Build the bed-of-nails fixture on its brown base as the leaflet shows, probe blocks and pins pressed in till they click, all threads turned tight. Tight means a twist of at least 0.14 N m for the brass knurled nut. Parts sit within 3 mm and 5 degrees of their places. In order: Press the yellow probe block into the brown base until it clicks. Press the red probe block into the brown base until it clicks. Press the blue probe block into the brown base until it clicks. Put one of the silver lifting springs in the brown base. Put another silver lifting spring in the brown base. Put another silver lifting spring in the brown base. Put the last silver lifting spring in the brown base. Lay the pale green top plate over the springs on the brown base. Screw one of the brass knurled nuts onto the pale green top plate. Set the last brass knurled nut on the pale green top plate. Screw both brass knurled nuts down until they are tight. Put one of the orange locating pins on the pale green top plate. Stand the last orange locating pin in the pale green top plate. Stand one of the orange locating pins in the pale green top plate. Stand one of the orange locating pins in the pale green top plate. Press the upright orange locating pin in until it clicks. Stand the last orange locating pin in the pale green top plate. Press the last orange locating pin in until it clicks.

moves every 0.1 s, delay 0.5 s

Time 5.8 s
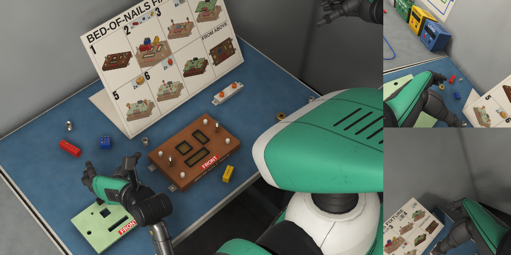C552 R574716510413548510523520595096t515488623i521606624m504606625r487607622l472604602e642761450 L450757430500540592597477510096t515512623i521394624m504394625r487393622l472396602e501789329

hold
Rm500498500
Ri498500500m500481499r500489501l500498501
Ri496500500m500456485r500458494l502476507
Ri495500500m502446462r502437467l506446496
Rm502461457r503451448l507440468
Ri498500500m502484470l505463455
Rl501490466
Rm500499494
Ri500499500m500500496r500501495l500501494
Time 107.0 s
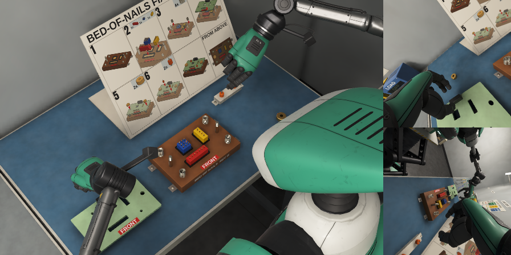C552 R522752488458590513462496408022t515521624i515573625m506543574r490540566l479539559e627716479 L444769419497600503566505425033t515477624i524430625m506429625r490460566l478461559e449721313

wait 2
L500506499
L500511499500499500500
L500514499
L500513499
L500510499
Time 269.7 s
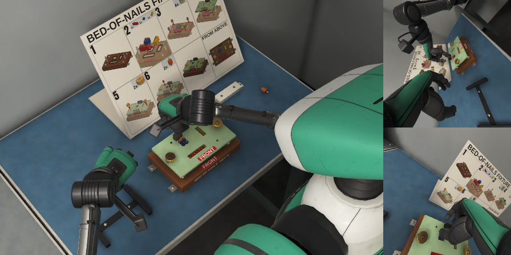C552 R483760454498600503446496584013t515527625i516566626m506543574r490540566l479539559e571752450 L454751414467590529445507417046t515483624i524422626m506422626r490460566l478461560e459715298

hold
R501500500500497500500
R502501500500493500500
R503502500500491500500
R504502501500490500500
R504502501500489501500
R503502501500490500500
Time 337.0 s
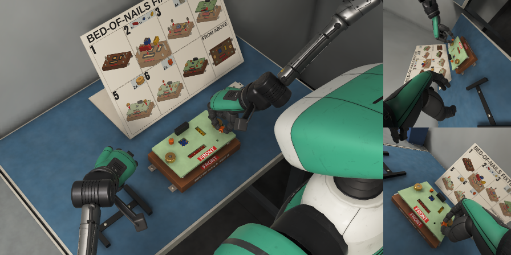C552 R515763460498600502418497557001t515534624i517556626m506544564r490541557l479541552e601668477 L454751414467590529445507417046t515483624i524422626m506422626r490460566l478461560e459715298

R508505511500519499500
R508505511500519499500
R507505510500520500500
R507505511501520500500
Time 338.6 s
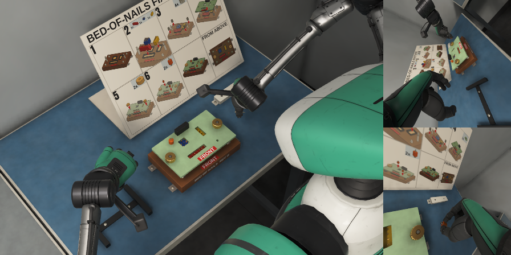C552 R528770479501600503518497598002t515534624i517556626m506545562r490543556l478542551e587674479 L454751414467590529445507417046t515483624i524422626m506422626r490460566l478461560e459715298

R506512509500514500500
R504517506500510500500
R502516503500505500500
R501510500500502500500
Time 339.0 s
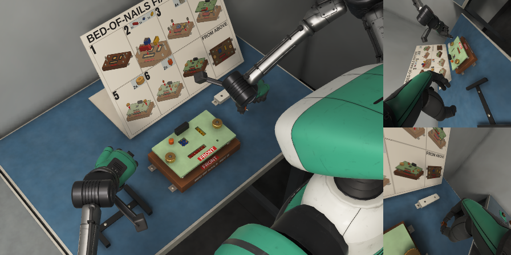C552 R531773484501600503546497589002t515534624i517556626m506545562r490543556l478542551e585677479 L454751414467590529445507417046t515483624i524422626m506422626r490460566l478461560e459715298

R500505500
R500502500
R500501500t503510497
hold
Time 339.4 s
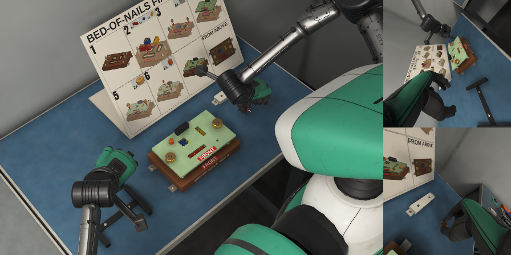C552 R533778486502600503559497580002t515534624i517556626m506545562r490543556l478542551e583681480 L454751414467590529445507417046t515483624i524422626m506422626r490460566l478461560e459715298

hold
hold
hold
R500502500e495498498
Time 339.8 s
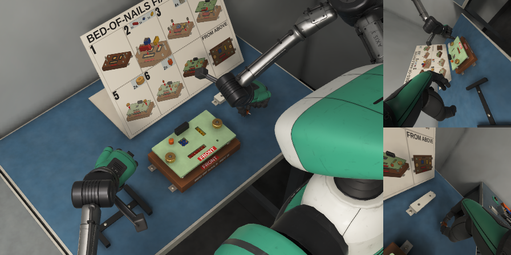C552 R533780486502600503560496580002t516534624i517556626m506545562r490543556l478542551e582682480 L454751414467590529445507417046t515483624i524422626m506422626r490460566l478461560e459715298

R500504500e495497498
R500505500e494499498
R500504499e497498499
R500503499e497499499
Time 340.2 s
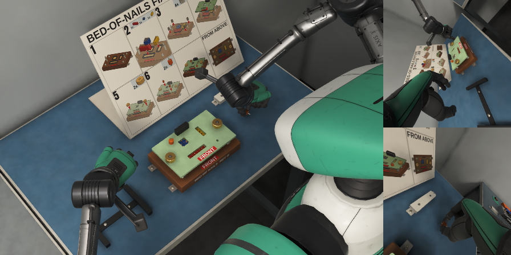C552 R533780486502600503560496580002t516534624i517556626m506545562r490543556l478542551e582682480 L454751414467590529445507417046t515483624i524422626m506422626r490460566l478461560e459715298

R501502500e497500499
hold
hold
hold
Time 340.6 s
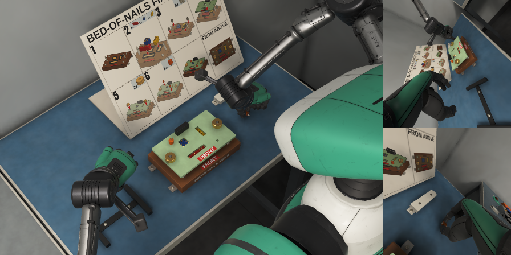C552 R533782486502600503560497580002t517534624i517556626m506545562r490543556l478542551e580681479 L454751414467590529445507417046t515483624i524422626m506422626r490460566l478461560e459715298

hold
Rt501508498i501492497
Rt500503499i500497499
Rt500499500i500501500
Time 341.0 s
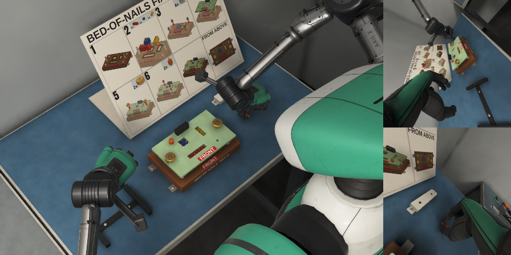C552 R533783486502600503560496580002t517534624i517556626m506545562r490543556l478542551e579681479 L454751414467590529445507417046t515483624i524422626m506422626r490460566l478461560e459715298

Rt500499500i500501500
R500500500t500498500i500502500
Rt500498500i500502500
Rt500495500i499507500m500500502r500499501l500499501
Rt500492500i499510500r500499502
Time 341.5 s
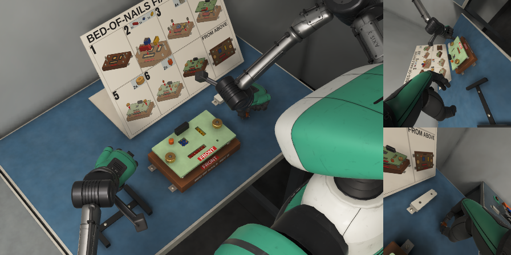C552 R533783486502600503560496580003t516533625i516557626m506545562r490543556l478542551e579681479 L454751414467590529445507417046t515483624i524422626m506422626r490460566l478461560e459715298

Rt499495500m500499507r500498506l501498505
Rm500499508r500499504l501499504
Rr500499507l501499506
Rm500500502r500499505
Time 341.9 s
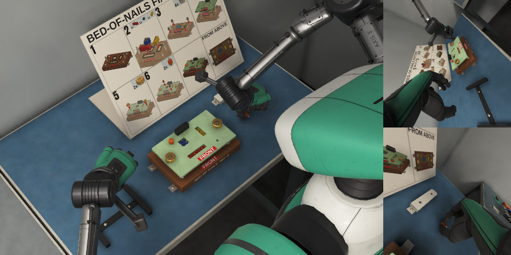C552 R533783486502600503560497580008t516530625i516561626m506545563r490543556l478542551e579681479 L454751414467590529445507417046t515483624i524422626m506422626r490460566l478461560e459715298

Rm500500502r500499503l500499503
Rm500500502r500500502
R500499500r500500501l500500501
R500497500m500500502
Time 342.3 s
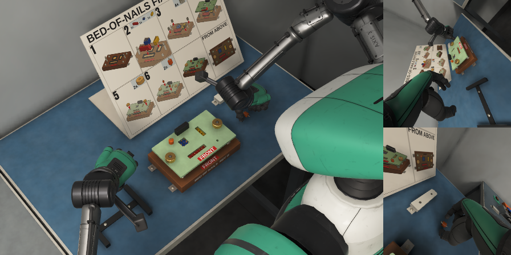C552 R533783486502600503560497580017t515525625i516569626m506544571r490541562l479540556e579681479 L454751414467590529445507417046t515483624i524422626m506422626r490460566l478461560e459715298

R500494500
R500489500
R500485499
R498480497499497499500
R495479496499494498500
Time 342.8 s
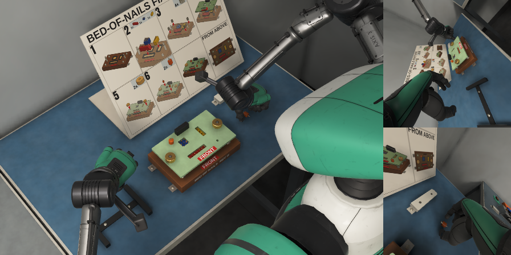C552 R533782486502600503560496580017t515525625i516569626m506544573r490540566l478539559e579681479 L454751414467590529445507417046t515483624i524422626m506422626r490460566l478461560e459715298

R495485497498490497500
R497495499496485495500
R499500501495483493500
R500500501495483493500
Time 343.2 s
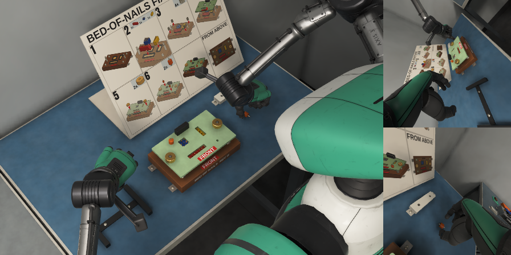C552 R533778486502600503559497580017t515525625i516569626m506544574r490540566l478539559e581677478 L454751414467590529445507417046t515483624i524422626m506422626r490460566l478461560e459715298

R499500500496483494500
R499500500496482494500
R499500500495482493500
R500500500495483493500
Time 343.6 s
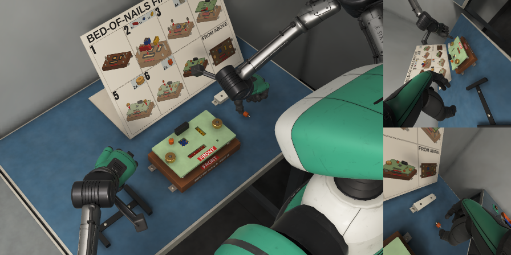C552 R531773485508600499544497590017t515525625i516569626m506544574r490540566l478539559e582674478 L454751413467590529445507417046t515483624i524422626m506422626r490460566l478461560e459715298

R499501500496483494500
R499501500496482494500
R499500500495482494500
R499500500495483494500
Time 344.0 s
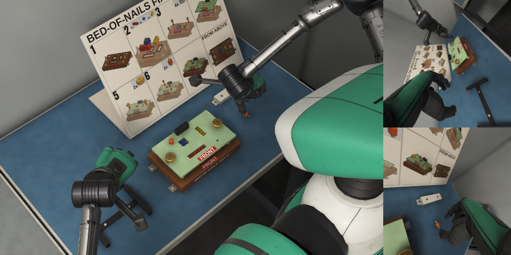C552 R531773485518598495520501598017t515525625i516569626m506544574r490540566l478539559e584673478 L454751414467590529445507417046t515483624i524422626m506422626r490460566l478461560e459715298

R499500499496483493500
R499500499496482493500
R499500499495482494500
R499501499495483494500
